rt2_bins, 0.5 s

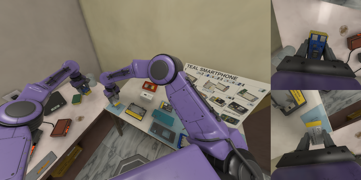R 548 4 82, 0 1 -100, -43 90 1, 46. L 683 203 109, 0 0 -100, -67 74 0, 51. Base. Head -18 48. Camera 126 -23 630, 64 -21 -74, -31 -95 0

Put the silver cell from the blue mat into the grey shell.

0 85 62 133 141 128 164 153 128 128 128 128 128 128 141 128 128 128 128 128
